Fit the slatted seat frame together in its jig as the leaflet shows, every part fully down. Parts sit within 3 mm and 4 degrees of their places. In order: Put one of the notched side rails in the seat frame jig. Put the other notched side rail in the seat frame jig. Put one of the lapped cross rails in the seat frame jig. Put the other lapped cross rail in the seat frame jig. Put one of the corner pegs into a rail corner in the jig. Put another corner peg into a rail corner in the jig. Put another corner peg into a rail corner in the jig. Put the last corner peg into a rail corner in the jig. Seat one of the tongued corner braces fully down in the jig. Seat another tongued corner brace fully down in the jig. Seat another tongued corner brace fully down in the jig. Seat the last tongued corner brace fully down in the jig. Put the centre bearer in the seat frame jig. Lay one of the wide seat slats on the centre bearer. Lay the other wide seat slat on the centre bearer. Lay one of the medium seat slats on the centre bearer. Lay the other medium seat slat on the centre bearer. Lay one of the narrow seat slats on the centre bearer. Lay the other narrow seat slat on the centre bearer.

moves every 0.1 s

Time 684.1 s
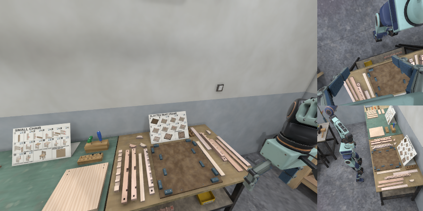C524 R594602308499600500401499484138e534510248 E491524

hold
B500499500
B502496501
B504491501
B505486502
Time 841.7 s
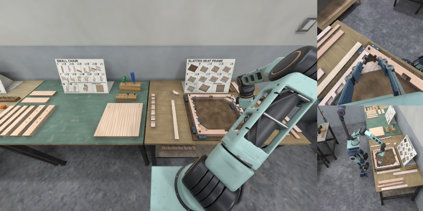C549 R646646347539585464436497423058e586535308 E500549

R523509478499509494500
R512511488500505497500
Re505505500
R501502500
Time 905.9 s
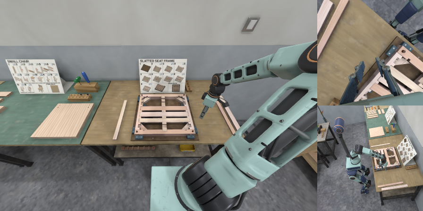C549 R578648360500600499438499422042e581521293 E500549

R549501504500519500500
R549501503500519499500
R549500503501520499500
R548500503501520499500
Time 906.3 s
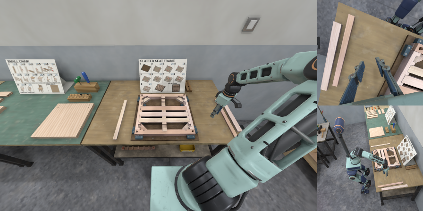C549 R599648362499600500418499443042e588526292 E500549

R549500504500519499500
R548500505500519499500
R548500504500519499500e516517503
R549501503500519499500
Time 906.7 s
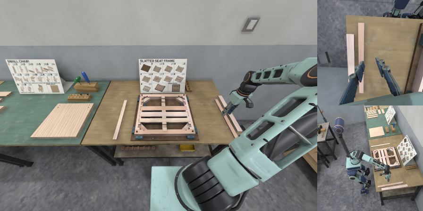C549 R621648364500600500405500470042e594532294 E500549

R548506503501519500500
R542516503501517500500
R535525503500514499500
R520526502500508499500
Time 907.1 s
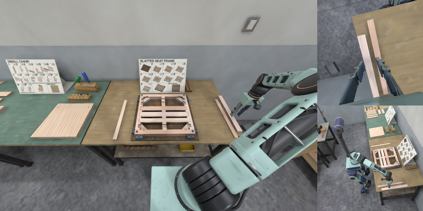C549 R639654366499600500400499495042e601544298 E500549

R507519501
R501510500
R500503501500500499500
hold
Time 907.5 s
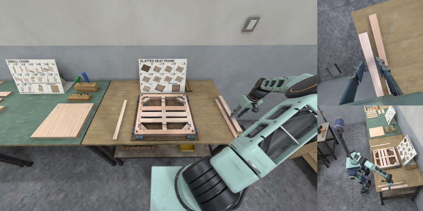C549 R641659366500600500400500497042e602547300 E500549

R499500500
hold
R500503500
R500507501
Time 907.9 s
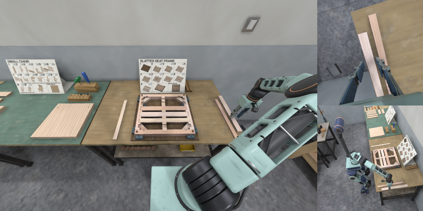C549 R641660366500600500400500497042e602547300 E500549

R500510501
R500510501
R500509501
R500509501
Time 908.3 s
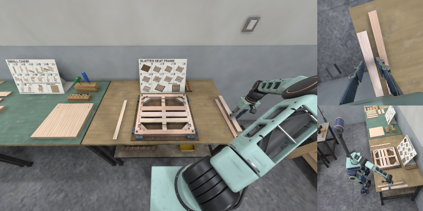C549 R641664366500600500400500497042e603550301 E500549

R500507500
R500505500
hold
R500501500
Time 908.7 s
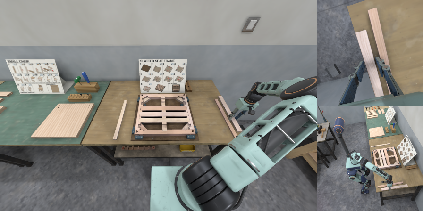C549 R641666366500600500400500497042e603551302 E500549

R500500500501500499482
hold
R500500500500500500500
hold
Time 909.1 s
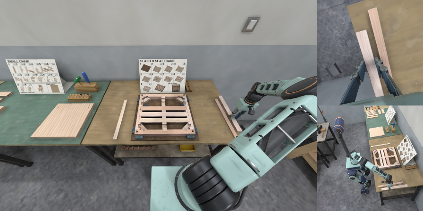C549 R641666366501600500400501497033e603550301 E500549

hold
hold
hold
hold
R500491500
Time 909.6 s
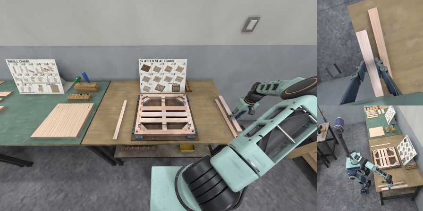C549 R641666366500600500400500497033e603550301 E500549

R499480501
R493466502500497500500
R484459505500494500500
R471464508500489500500e487476493
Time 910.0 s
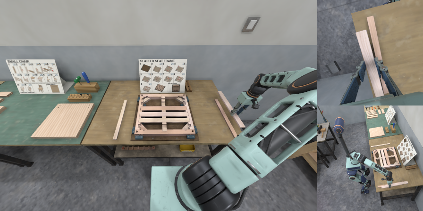C549 R636651368501600500400501491033e599542299 E500549

R461477511500485500500
R456490513500483501500
R454496514500482501500
R454500513500482500500
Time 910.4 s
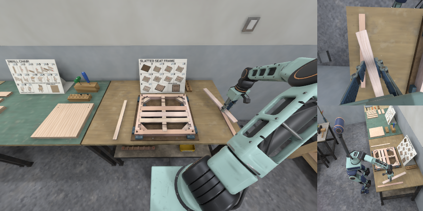C549 R617647373501600500406501465033e593535299 E500549

R455500513500482500500
R453500514500481501500
R454499514500482501500
R455499513500482501500e491498508
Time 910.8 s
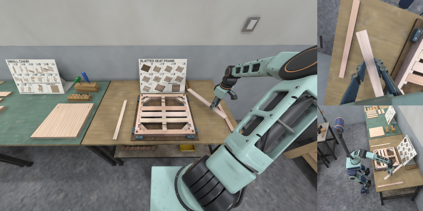C549 R597647378500600500419500441033e587532303 E500549

R454500513500482500500e492500509
R453500513500482500500
R454500513501482501500
R454500513501482501500
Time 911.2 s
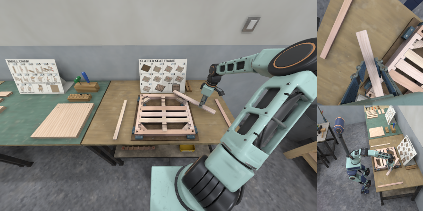C549 R577647383500600501439500421033e583532307 E500549

R454500513500482501500
R454500513500482500500
R454500513501482501500
R454499513501482501500
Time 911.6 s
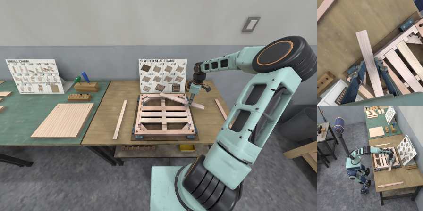C549 R557648389500600501463500407033e577533314 E500549

R455499514500482500500e487508517
R454500514500482500500e486510519
R454501513501482501500e485510518
R457502512501483501500e485510517
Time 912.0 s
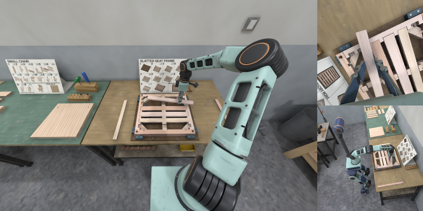C549 R537647394499600500489500401033e570537322 E500549

R462505510501485500500e486512518
R474508507501490500500
R486510503500495501500
R495506501
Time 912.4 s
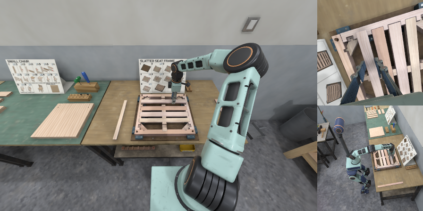C549 R527651396500600501502501400033e566541327 E500549

hold
hold
hold
hold
R500503501492499500500
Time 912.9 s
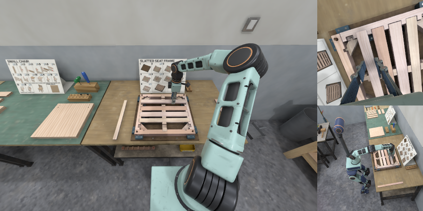C549 R527651396499600501502501400033e566541328 E500549

R499506502485499501500
R498509502488499501500
R499507500496500501500
R502503499
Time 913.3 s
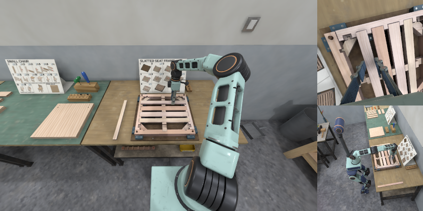C549 R526654397499599486503486401033e563551334 E500549

R505502499501500500500
R504502500500500499500
R502502500500500498500
R501502502
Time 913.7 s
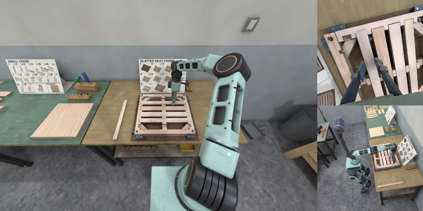C549 R527655397499599486503486401033e563551334 E500549

R501502503501500499500
R501502502505500499500
R501502500510500500500
R501503499511500500500
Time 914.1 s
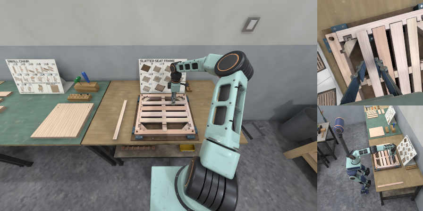C549 R527656397501600491503491400033e564547332 E500549

R500503498508500500500
R500504499504500500500
R500504499
hold
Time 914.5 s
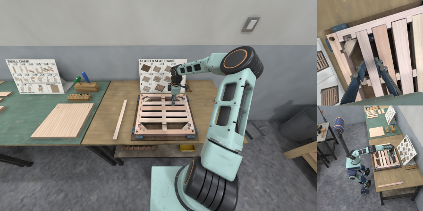C549 R527657397500600501503501400033e565544330 E500549

hold
R500502500500500499510
R500502500500500499505
hold
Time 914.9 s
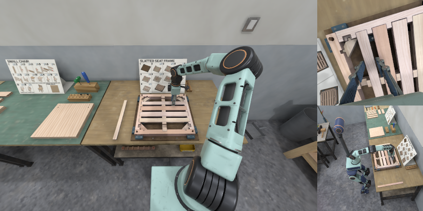C549 R527658397500600501503501400039e565544330 E500549

hold
hold
hold
R500490499
R504480498500501500497
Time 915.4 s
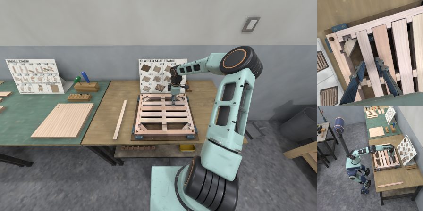C549 R527656396501600501503501400038e564543329 E500549

R518476492500508501500
R533479486500514501500e517482478
R542487482499518500500e519484476
R543495481499519500500
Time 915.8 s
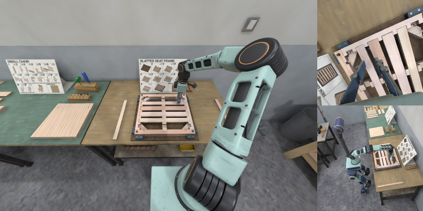C549 R539648392500600501485501401035e570535321 E500549

R543500482499519501500
R545500482500520500500
R544500481500520500500
R543500480499519500500
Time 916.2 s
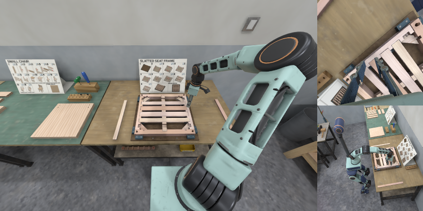C549 R558648384500600501456501410035e576530311 E500549

R543500481499519500500
R544500482499519500500e513495482
R543500482500519500500e513497482
R544501481500519500500
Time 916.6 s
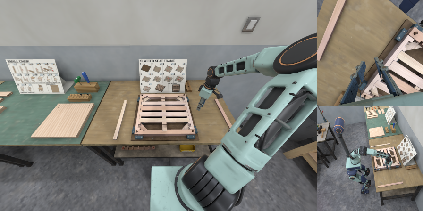C549 R575647377500600501435500424035e582528303 E500549

R544500480500519500500
R544499481499519500500
R544500482499519500500
R544501481500519500500
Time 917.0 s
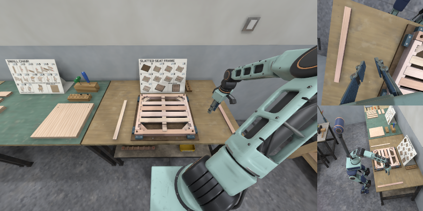C549 R596647368500600500414500448035e586527297 E500549

R544500481500519499500
R544500481500519499500
R543502481500520500500e513505490
R542506481500519500500e515508491
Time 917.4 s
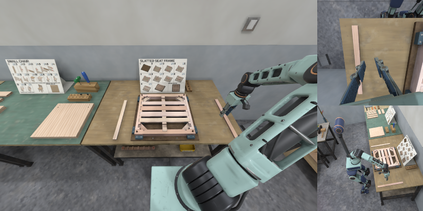C549 R615648360500600501403500476035e591528292 E500549

R538516483499517500500
R531526487499513500500
R519526493500508499500
R507519497
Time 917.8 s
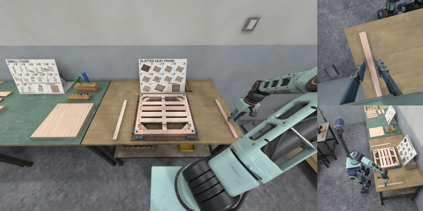C549 R628657355499600500400499495035e597535292 E500549

R500509500
hold
R500500500
hold
R500501500
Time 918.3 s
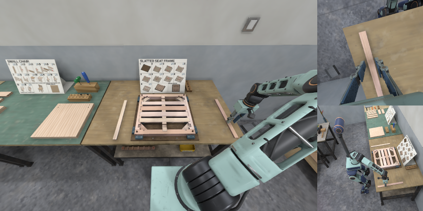C549 R629659355500600500400500496035e597536293 E500549

R500505499
R500509498
R500514498
R500515499
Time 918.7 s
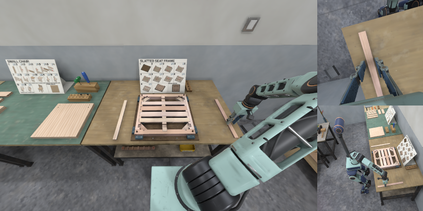C549 R629663354500600500400500496035e598537294 E500549

R500512500
R500507500
R500503500
hold
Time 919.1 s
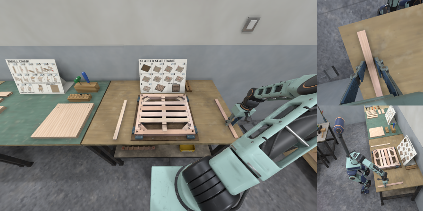C549 R629667354500600500400500496035e599539295 E500549

hold
R500500500500500500481
hold
hold
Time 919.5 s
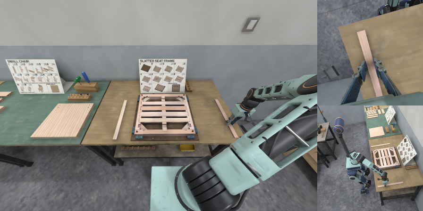C549 R629667354500600500400500495025e599539295 E500549

hold
hold
hold
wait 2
R500489500
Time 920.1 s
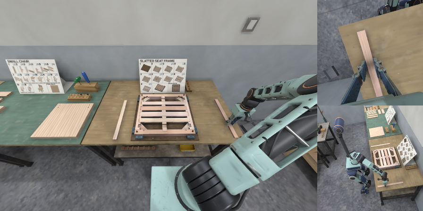C549 R629667354500600500400500495025e599539295 E500549

R499477500
R491462499500496500500
R481457498500492500500e484474483
R469466497500487500500e483475485
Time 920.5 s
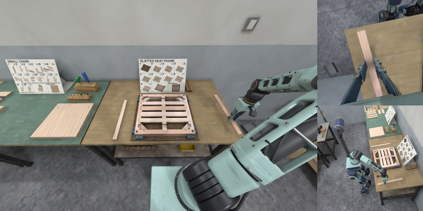C549 R623651354501600501401501487025e594530290 E500549

R461481497500483501500
R456492497499481501500
R456498496499480501500
R456500496500480501500
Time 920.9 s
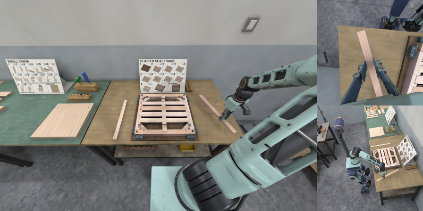C549 R605648351500600500409500459025e587522287 E500549

R456500497500481501500
R456500497500481500500
R456500497500481500500
R456500496500481501500e490493498
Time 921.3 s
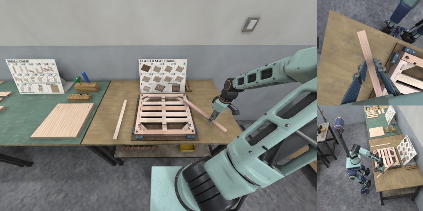C549 R588648350501600500422501438025e580517286 E500549

R456499496500481501500e491494499
R456500496500481501500e489495501
R456500497500481501500e489495503
R455500497500480500500e489496504
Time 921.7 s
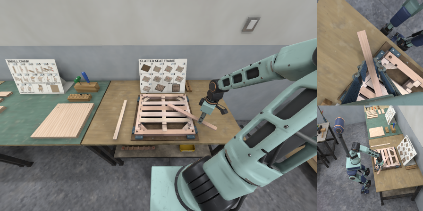C549 R566648348500600500446500416025e575515287 E500549

R456500497500480500500e489496505
R456500496500481501500
R456500496500481501500
R456500496500481501500
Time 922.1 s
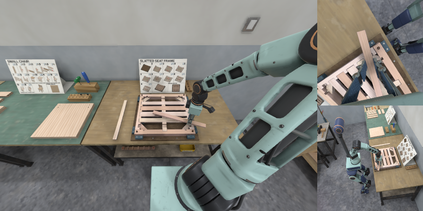C549 R547648346501600500473501404025e569513289 E500549

R456500497500481501500
R458502497500481501500
R462505496499483501500
R472509497500489501500
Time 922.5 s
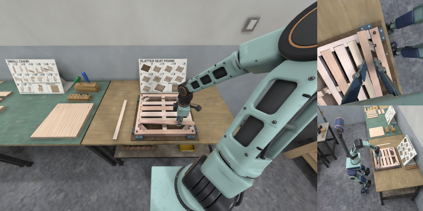C549 R531649344500600500499500400025e564513295 E500549

R485510499500494500500
R494507500
R498502500500499501500
R500500500
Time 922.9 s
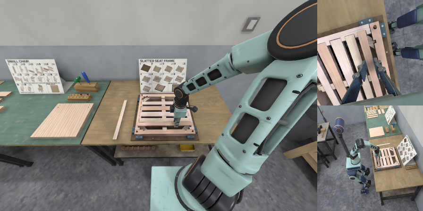C549 R528652344500600500503500400025e563515299 E500549

hold
hold
hold
R501504500511501500500
R500508499520501501500
